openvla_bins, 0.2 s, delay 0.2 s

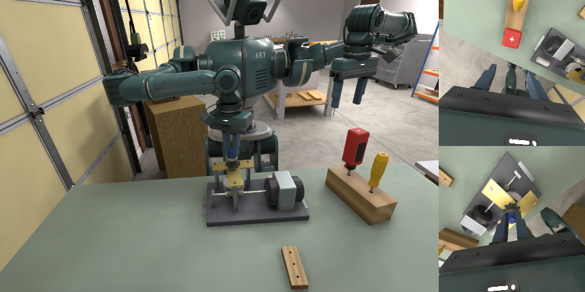R 37 14 654, 8 87 49, -86 -20 48, 17. L 369 -129 647, 6 87 49, -96 18 -19, 64. Base. Camera 526, -6 -87 -49

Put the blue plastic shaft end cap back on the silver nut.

128 130 129 129 128 128 83 128 128 128 128 128 128 148 128 128 128
